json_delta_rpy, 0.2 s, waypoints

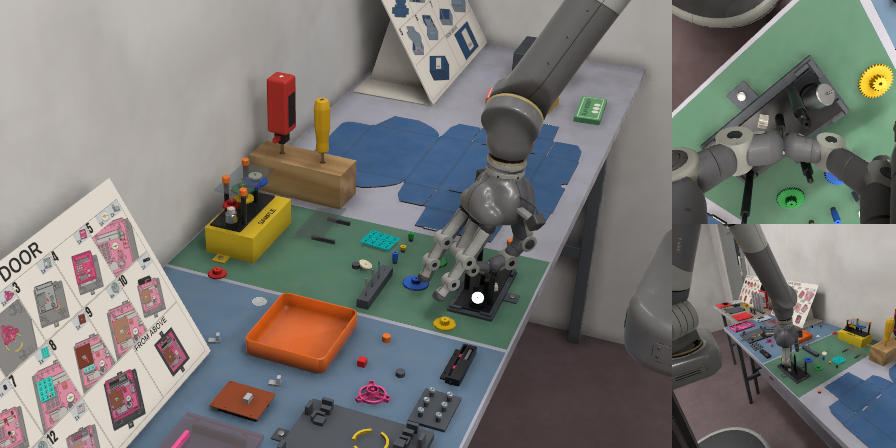R 424 -71 52, 5 6 -100, 61 79 8, 0, tips 0 -12 157, 30 102 174, 0 8 159, -30 95 176. Base. Camera -36 1360 1002, 39 -77 -50, -89 -46 1

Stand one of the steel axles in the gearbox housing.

{"arm": {"position": {"x": 0.0, "y": 0.0, "z": -0.1}, "thumb": {"thumb_x": 0.0, "thumb_y": -1.0, "thumb_z": 0.0}, "index": {"index_x": 0.0, "index_y": -1.0, "index_z": 0.0}, "middle": {"middle_x": 0.0, "middle_y": 1.0, "middle_z": 0.0}, "ring": {"ring_x": 0.0, "ring_y": -0.1, "ring_z": 0.1}}, "base": {"forward": -0.1, "left": 0.0, "turn_left": 0.0}}
